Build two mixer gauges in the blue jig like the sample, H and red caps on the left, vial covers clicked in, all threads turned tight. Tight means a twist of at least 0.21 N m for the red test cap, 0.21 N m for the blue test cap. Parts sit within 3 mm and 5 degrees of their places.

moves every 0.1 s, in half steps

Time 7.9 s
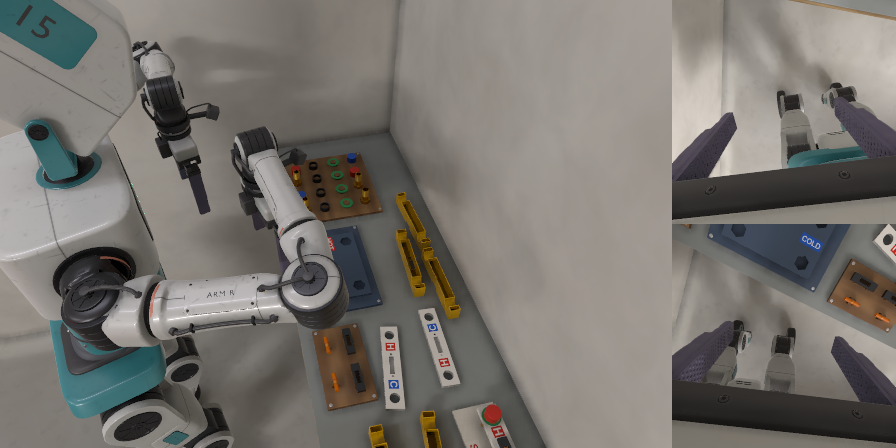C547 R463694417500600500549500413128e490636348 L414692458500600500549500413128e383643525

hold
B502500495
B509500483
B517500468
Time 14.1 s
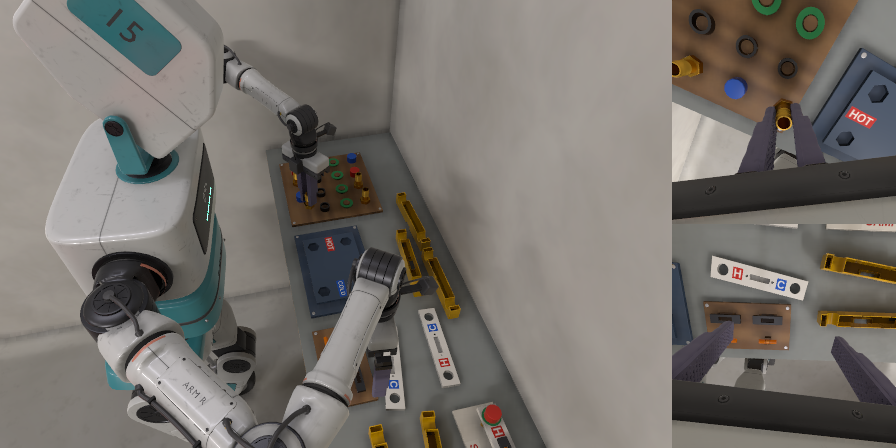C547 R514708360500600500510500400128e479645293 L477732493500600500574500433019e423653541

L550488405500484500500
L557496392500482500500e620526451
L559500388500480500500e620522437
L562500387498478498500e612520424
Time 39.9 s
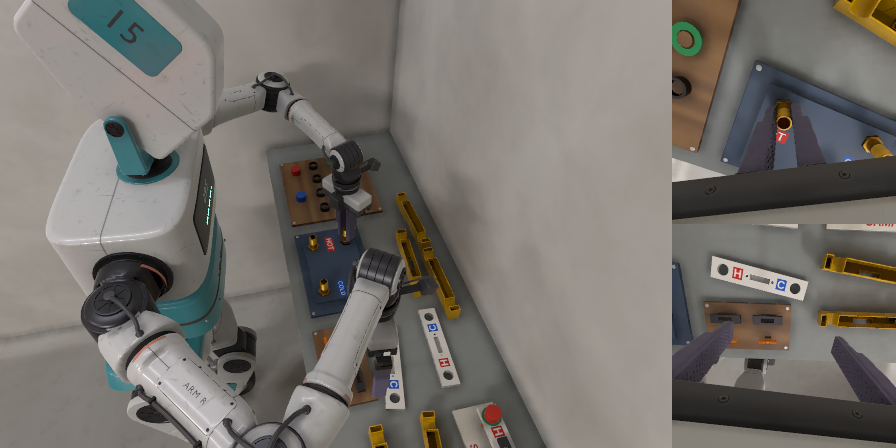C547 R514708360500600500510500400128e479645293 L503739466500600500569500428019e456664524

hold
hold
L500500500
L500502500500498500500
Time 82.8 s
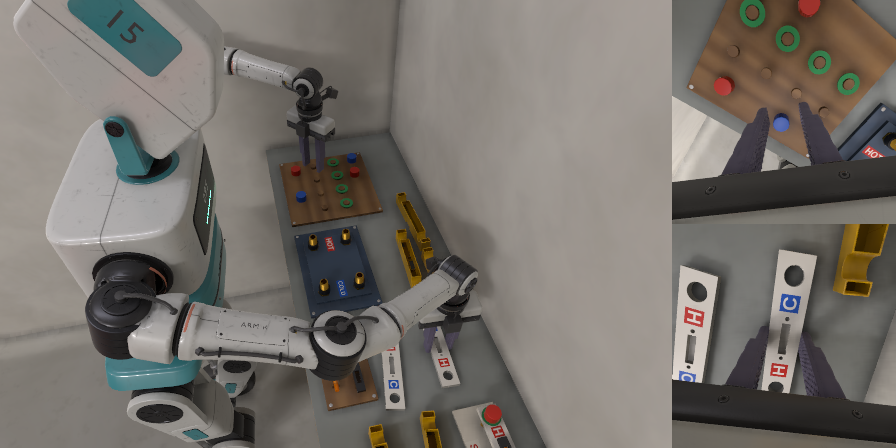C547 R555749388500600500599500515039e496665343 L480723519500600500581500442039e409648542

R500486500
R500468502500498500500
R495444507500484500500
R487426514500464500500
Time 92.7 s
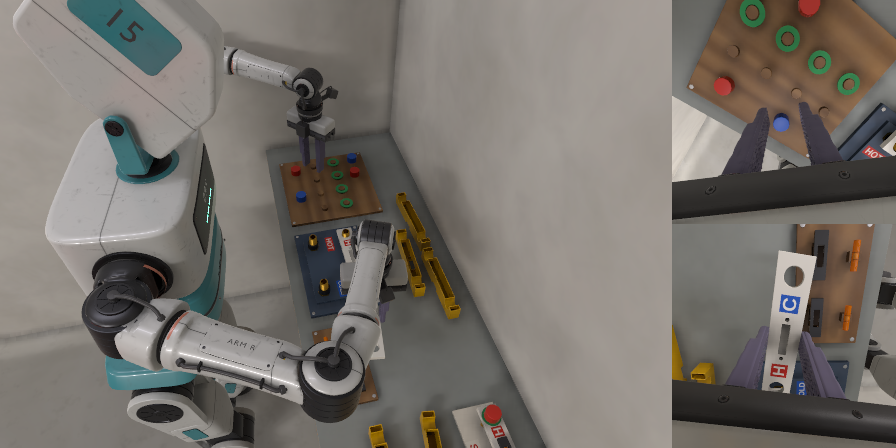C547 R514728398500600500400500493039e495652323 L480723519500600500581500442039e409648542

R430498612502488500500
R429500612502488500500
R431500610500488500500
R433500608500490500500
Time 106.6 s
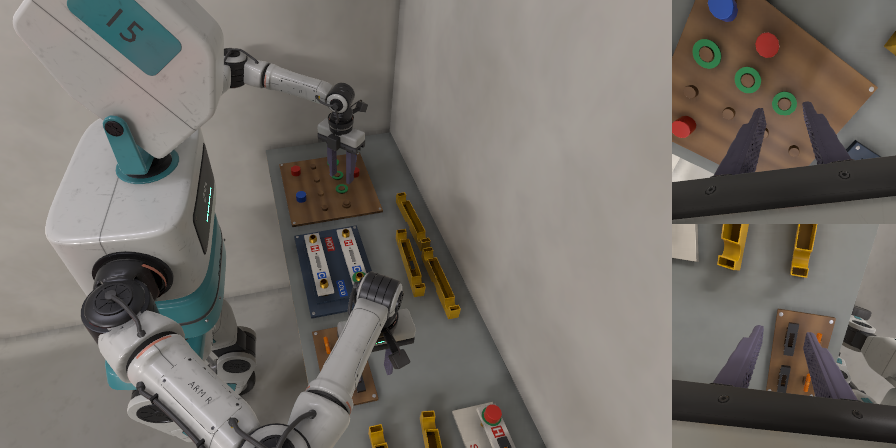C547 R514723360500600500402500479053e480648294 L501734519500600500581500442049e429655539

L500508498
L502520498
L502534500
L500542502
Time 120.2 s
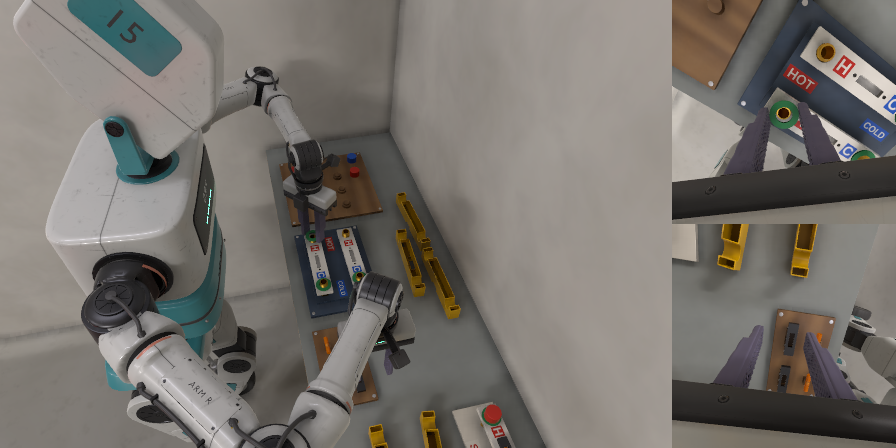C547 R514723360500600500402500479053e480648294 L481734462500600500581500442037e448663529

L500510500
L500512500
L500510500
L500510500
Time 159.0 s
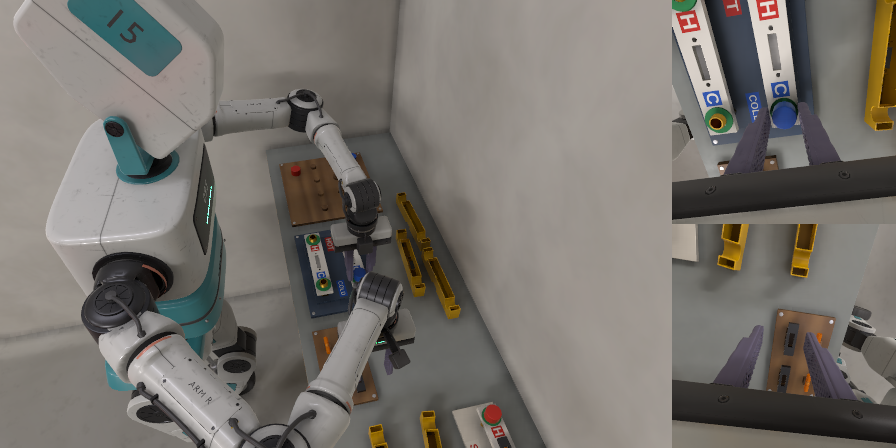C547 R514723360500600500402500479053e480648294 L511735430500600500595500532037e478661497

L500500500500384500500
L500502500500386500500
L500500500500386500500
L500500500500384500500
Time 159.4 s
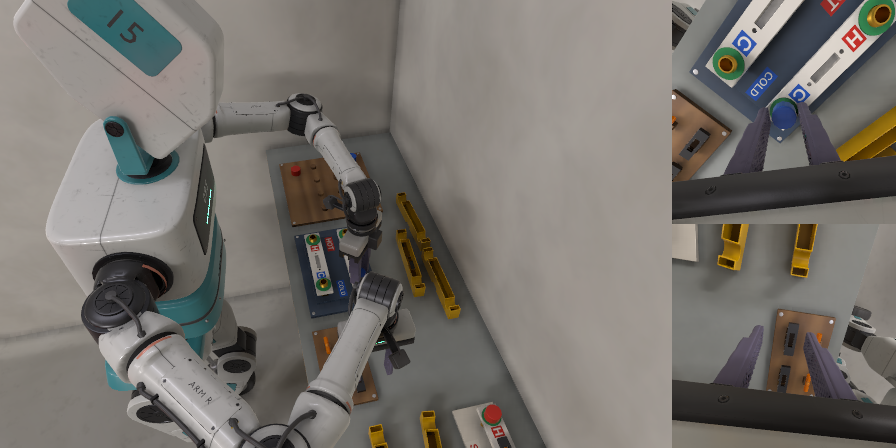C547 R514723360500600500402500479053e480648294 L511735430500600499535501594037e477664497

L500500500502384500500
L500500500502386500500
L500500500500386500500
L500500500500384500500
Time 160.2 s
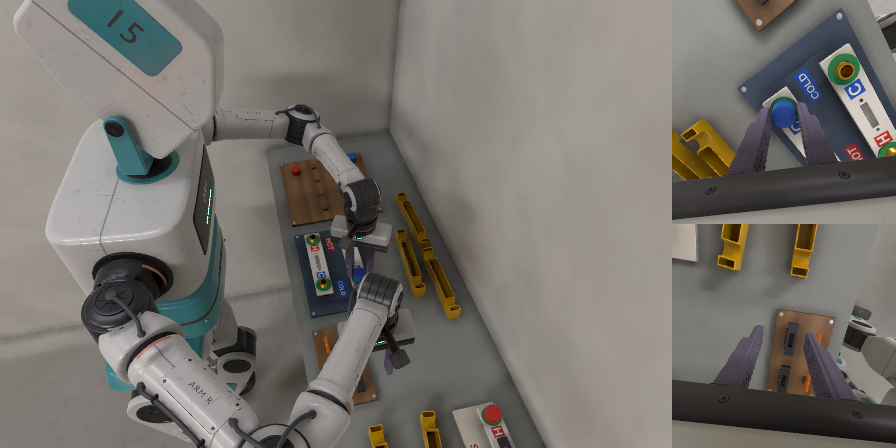C547 R514723360500600500402500479053e480648294 L511735430500600500401500516030e476671496

L500502500500434500500
L500502500500478500500
hold
hold
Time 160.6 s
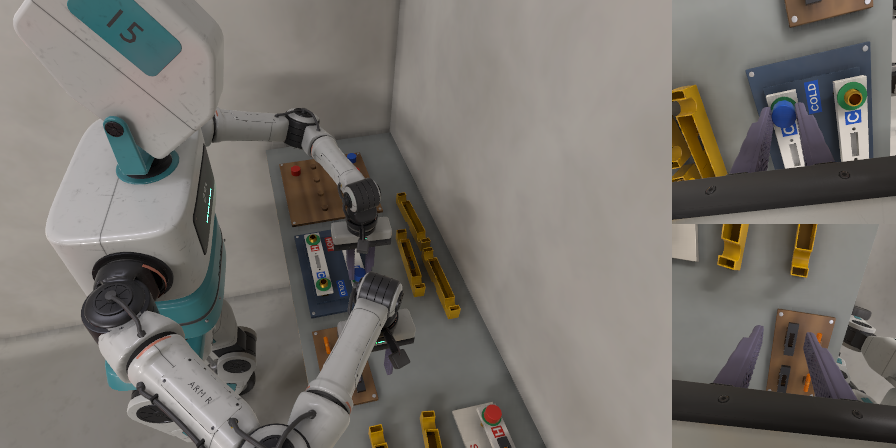C547 R514723360500600500402500479053e480648294 L511735430500600500401500486029e475673496

hold
hold
L500502500500550500500
L500502500500598500500
L500502500500612500500
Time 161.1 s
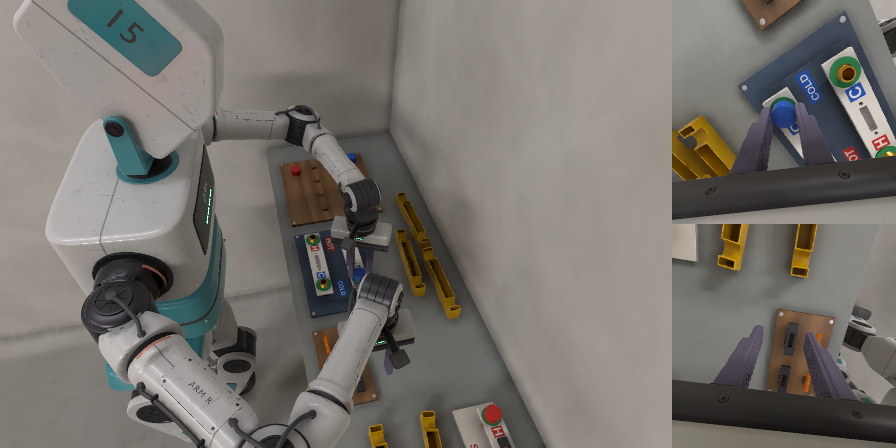C547 R514723360500600500402500479053e480648294 L511735430500600500406500533029e476671496

L500502500500614500500
L498502500500614500500
L498502500500614500500
L498502500500614500500
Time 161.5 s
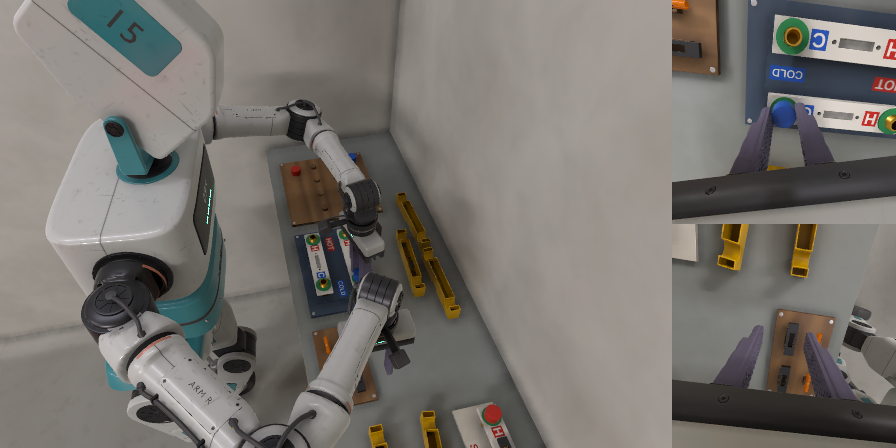C547 R514723360500600500402500479053e480648294 L511735430500600500465500594029e477667496

L498502500500614500500
L498502500500614502500
L500502500500614502500
L498502500500614502500
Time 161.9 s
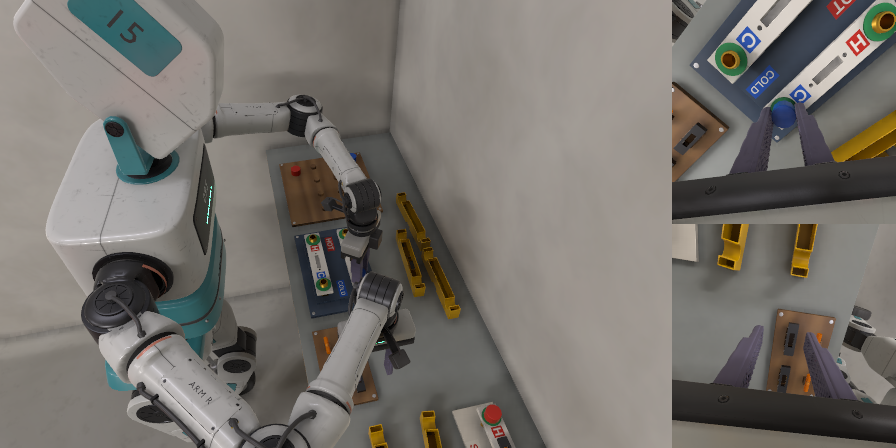C547 R514723360500600500402500479053e480648294 L511735429500600500550500587029e477664497

L498502502500614500500
L498502502500614500500
L500502502500614502500
L500502502500614502500
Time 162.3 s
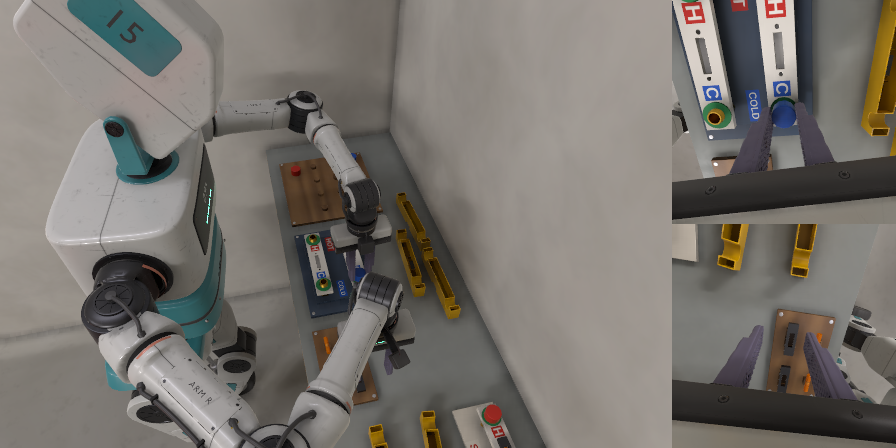C547 R514723360500600500402500479053e480648294 L511735430500600500598500517029e478662497

L500502500500614500500
L500502500500614500500
L500502500500614500500
L500502502500614500500
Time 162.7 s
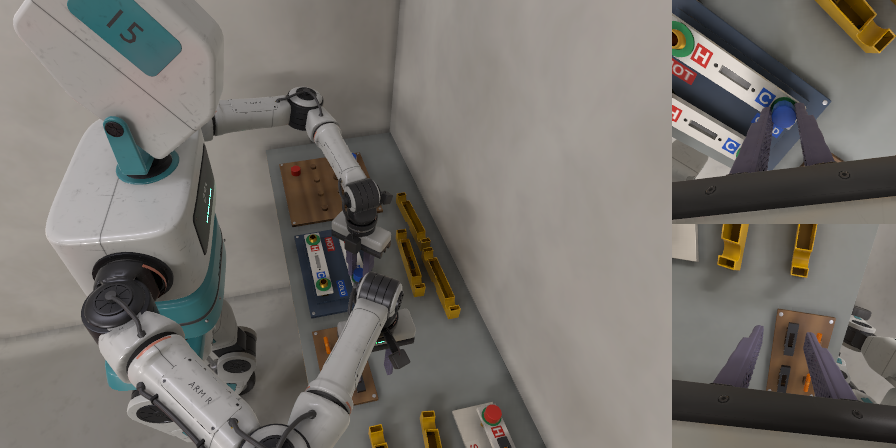C547 R514723360500600500402500479053e480648294 L511735430500600500577500436029e478659497

L500502502500614500500
L500502500500614500500
L500502500502614500500
L500502500500614500500
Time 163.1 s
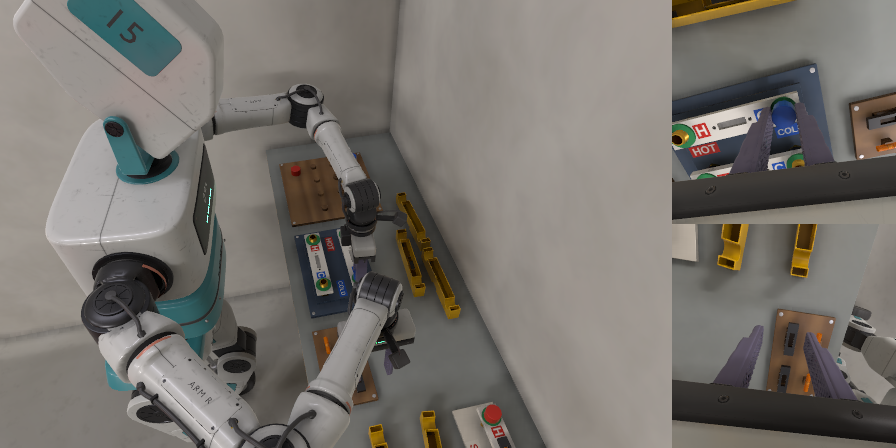C547 R514723360500600500402500479053e480648294 L511735430500600500499500400029e479657497

L500502500500614500500
L500502500500614500500
L500502500500608500510
L500502500500574500507
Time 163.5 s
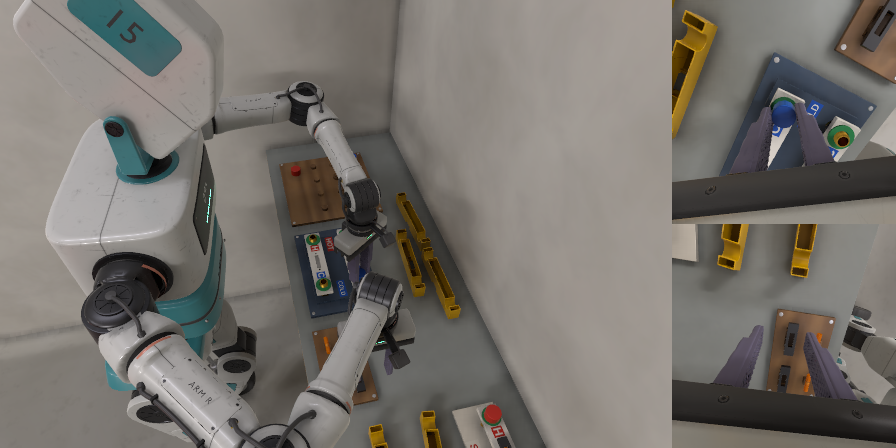C547 R514723360500600500402500479053e480648294 L511735430500600500427500432029e479656497

hold
L500500500500464500500e503494496
L500498500500412500500
L500498498500392500500
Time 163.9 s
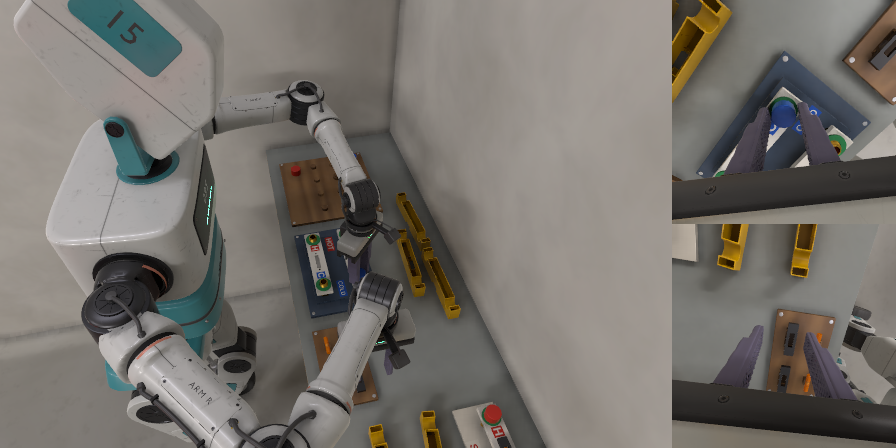C547 R514723360500600500402500479053e480648294 L511735430500600500457500410036e479655497

L502500500500390500500
L502500500500388500500
L500500500500388500500
L500500500500390500500
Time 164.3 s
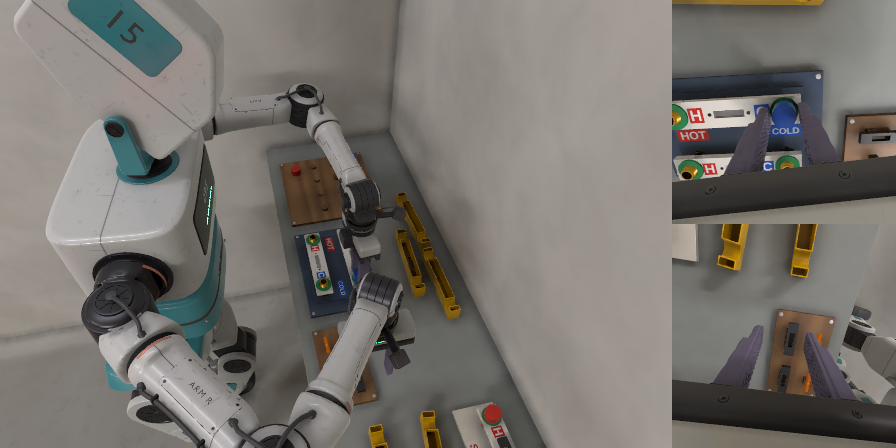C547 R514723360500600500402500479053e480648294 L511735430500600500539500408036e479657497

L500500500500390500500
L500500500500388500500
L500500500500388500500
L500500500500388500500
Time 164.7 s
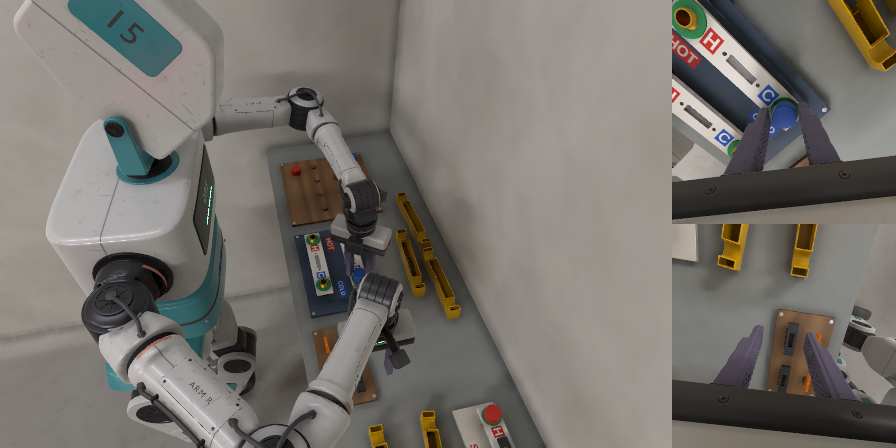C547 R514723360500600500402500479053e480648294 L511735430500600500592500460036e478659497

L500500500500388500500
L500500500500390500500
L500500500500390500500
L500500500500388500500
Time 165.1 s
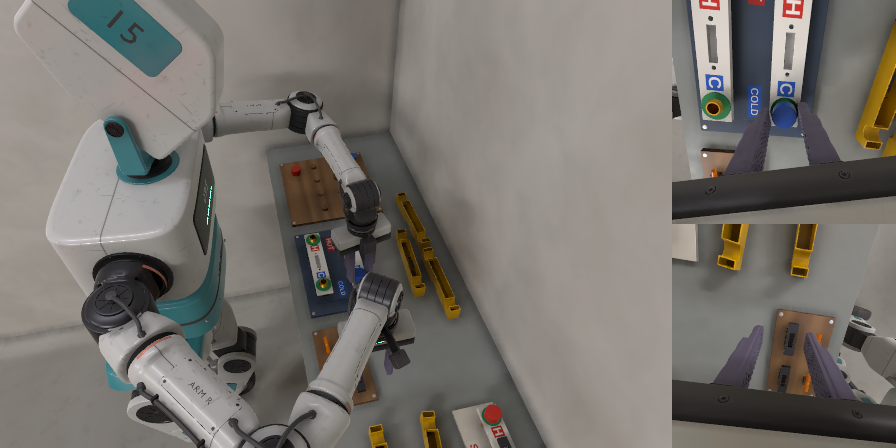C547 R514723360500600500402500479053e480648294 L511735430500600500585500552036e478662497

L500502500500388500500
L500500500500388500500
L500500500500388500500
L500500500500390500500e498506500
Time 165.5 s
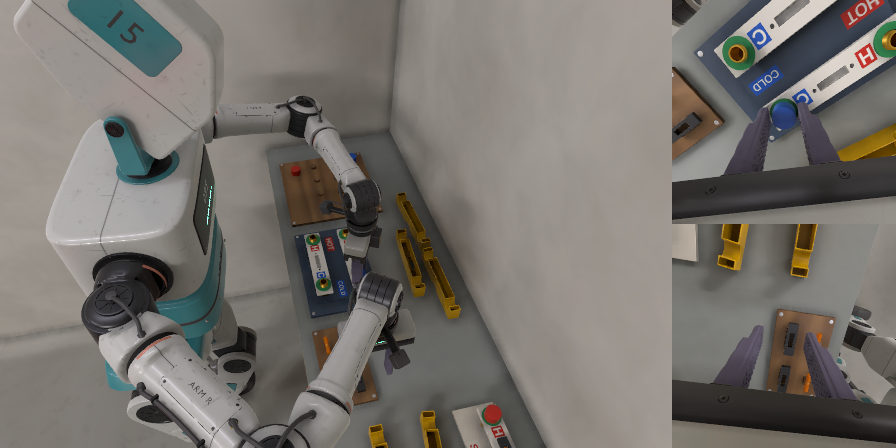C547 R514723360500600500402500479053e480648294 L511736430500600500516500599036e477665497

L502500500500390500463
L500500500502388500500
L498502500502396500500
L500500500500436500500
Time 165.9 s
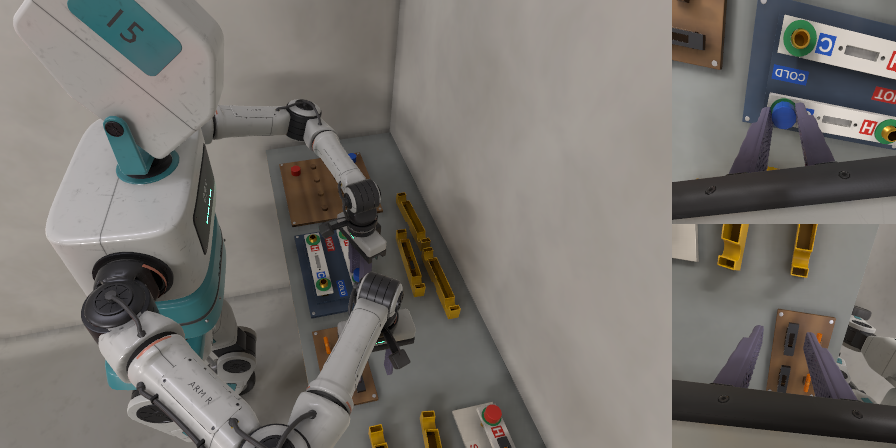C547 R514723360500600500402500479053e480648294 L511735430500600500442500581030e477667496

L500500500
hold
hold
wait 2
L500500500500548500500
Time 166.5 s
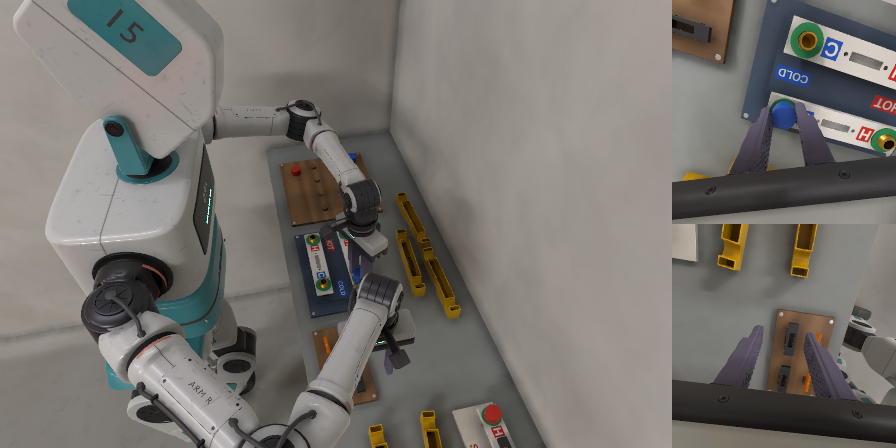C547 R514723360500600500402500479053e480648294 L511735430500600500439500579030e476668497

L500500500500598500500
L500500500500614500500
L500500500500616500500
L500500500498616500500
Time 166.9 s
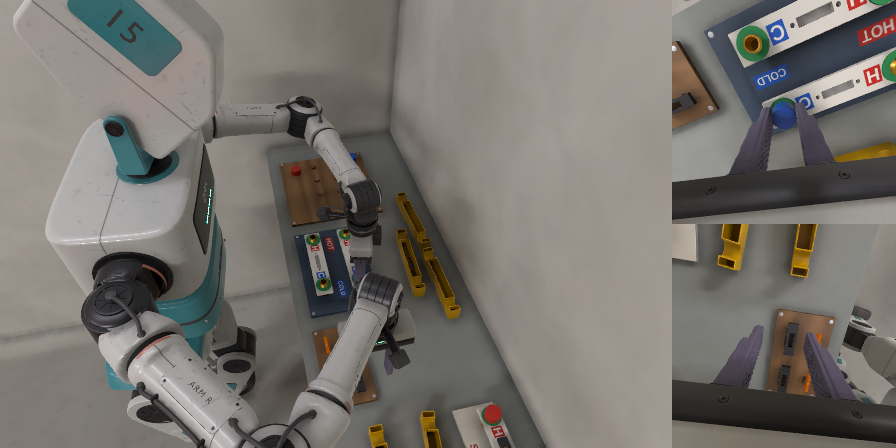C547 R514723360500600500402500479053e480648294 L511736430499600500516500599030e477665496

L500500500498610500500
L500500500500582500500
L500500500500554500500
L500500500498540500500
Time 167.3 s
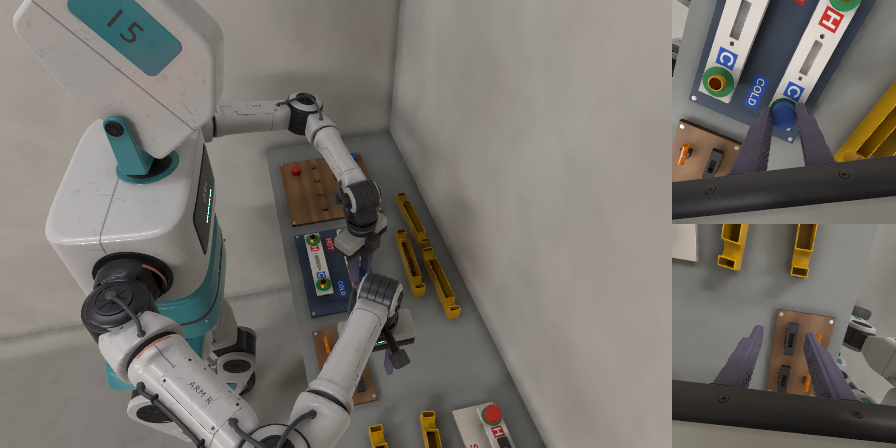C547 R514723360500600500402500479053e480648294 L511736430500600500572500570030e478663497

L500500500498538500500
L500500500500538500500
L500500498500544500500
L500500498500570500500
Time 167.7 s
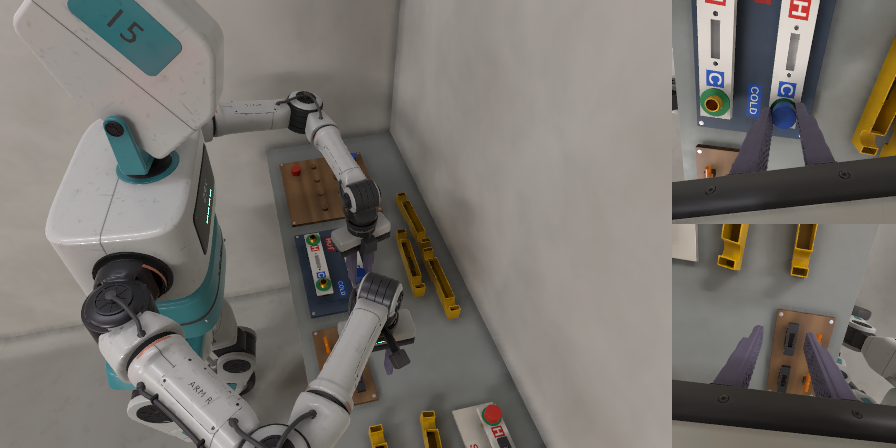C547 R514723360500600500402500479053e480648294 L511736430500600500590500544030e478662497

L500500500500600500500
L500500500498612500500
L498500500500610502500
L498500500500582500500
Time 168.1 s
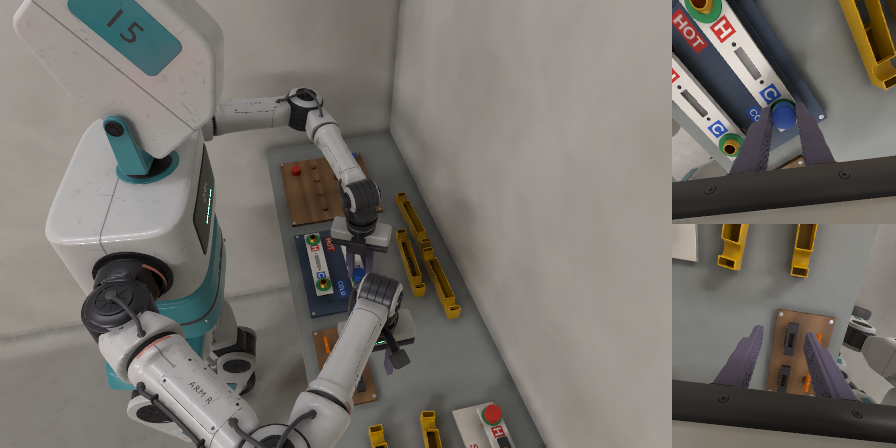C547 R514723360500600500402500479053e480648294 L511736430500600500594500466030e478660497

L498500500500554500500
L498500500500542502500
L498500500500538502500
L498500500500538502500
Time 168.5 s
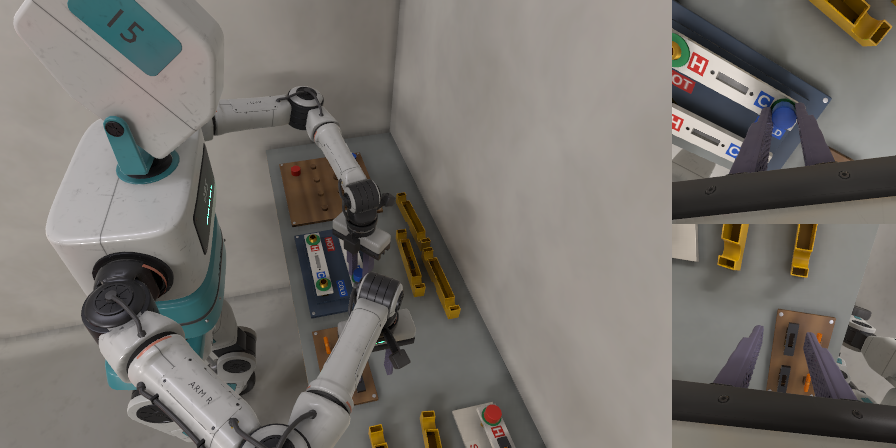C547 R514723360500600500402500479053e480648294 L511736430500600500578500438030e478659497

L498500500500542502500
L498500500500570500500
L498500500500600500500
L498500500500612502500
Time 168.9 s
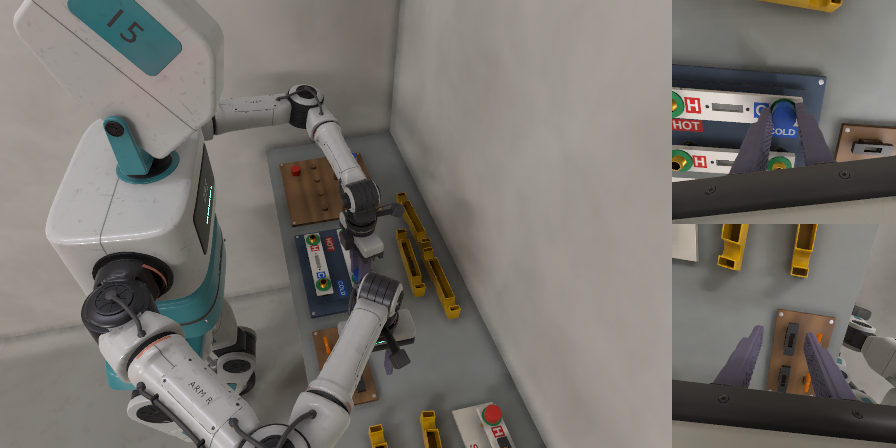C547 R514723360500600500402500479053e480648294 L511736429500600500532500405030e479658497

L500500500500612500500
L500500500500466498500
hold
hold
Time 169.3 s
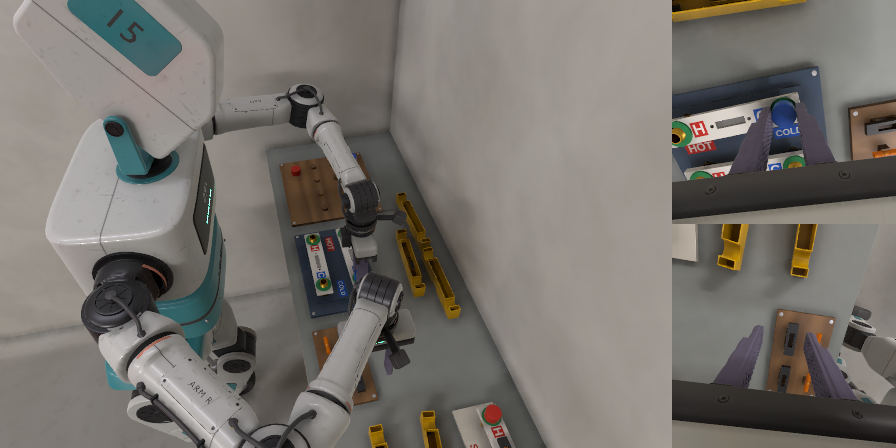C547 R514723360500600500402500479053e480648294 L511736429501600500522500402030e479657497

hold
hold
L500502502500526502500
L500502502500556502500
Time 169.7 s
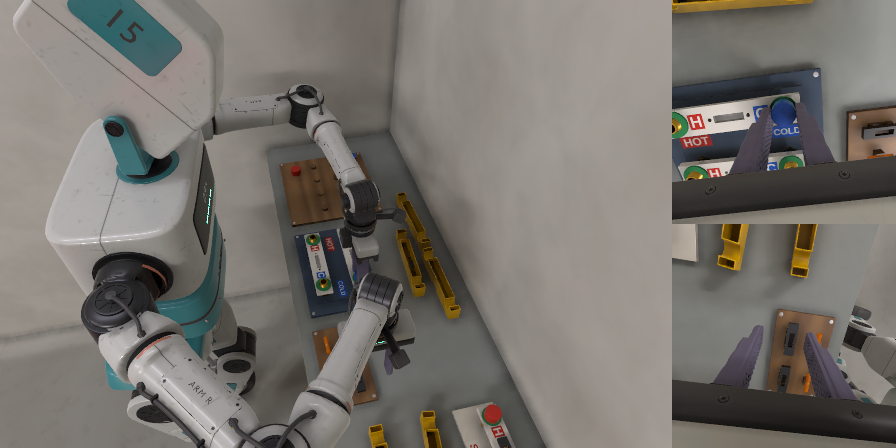C547 R514723360500600500402500479053e480648294 L511736429500600500518500402030e479658497

L500502502500564500500
L502500500500562498500
L502500500500556500500
L500500500500546500500
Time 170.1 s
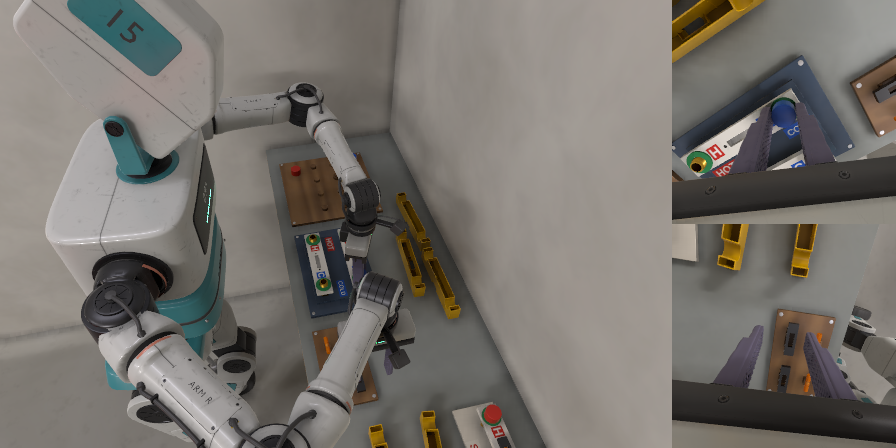C547 R514723360500600500402500479053e480648294 L511736430500600499474499403031e479657497

L500500500500536500500
L500500498500526500511
L500500498500516500500
hold
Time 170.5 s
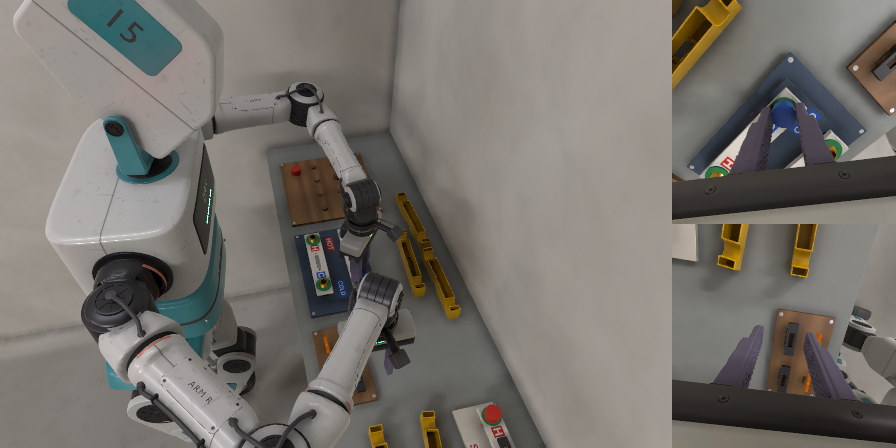C547 R514723360500600500402500479053e480648294 L511736430500600499456499410030e479656497

hold
hold
hold
hold
hold
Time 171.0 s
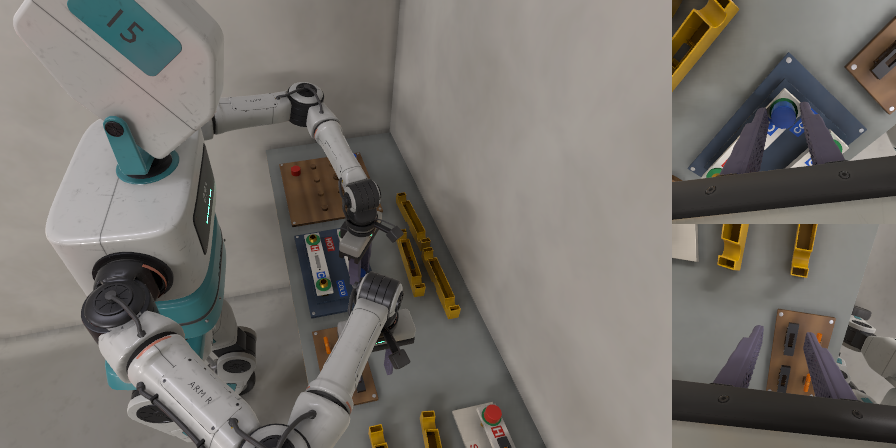C547 R514723360500600500402500479053e480648294 L511736429500600499455499411042e479656497

L500488502
L500474502
L500460502500498500500
L499456506502494500500
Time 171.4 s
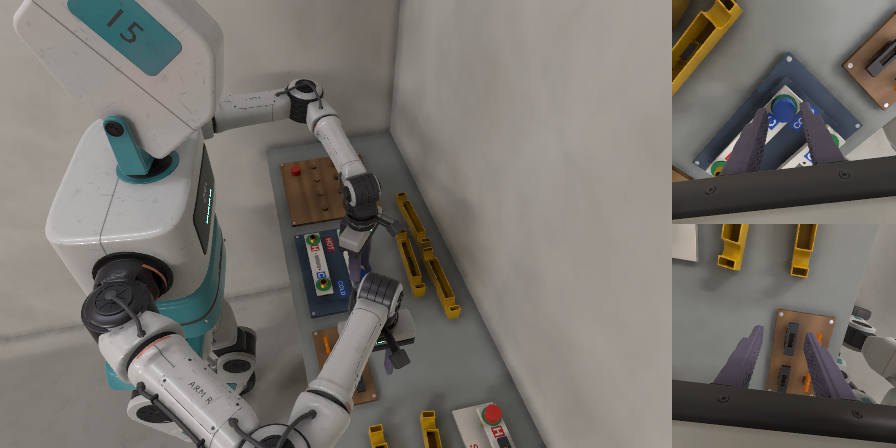C547 R514723360500600500402500479053e480648294 L511730430500600499455499411042e479654498

L500466522502486500500
L499482542500474500500
L500492571500456500500
L500498595500442500500
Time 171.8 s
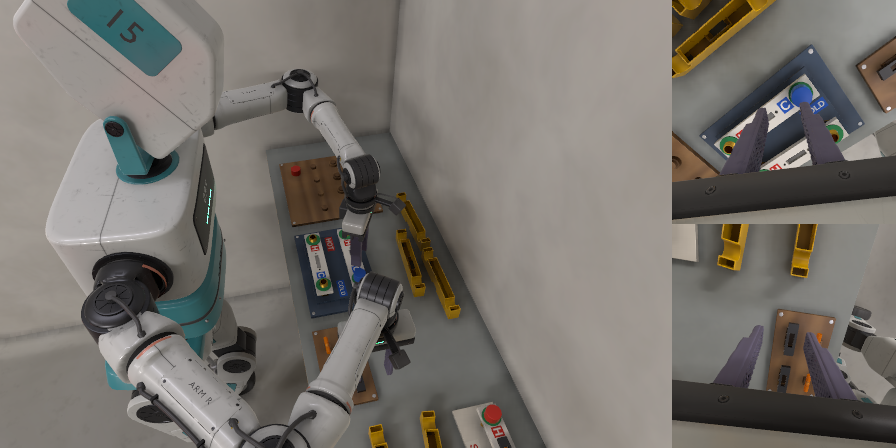C547 R514723360500600500402500479053e480648294 L511725439500600500475500403042e475651505

L500500611500436500500
L498500621500434500500
L497500625500432502500
L497500625500432502500e433492560
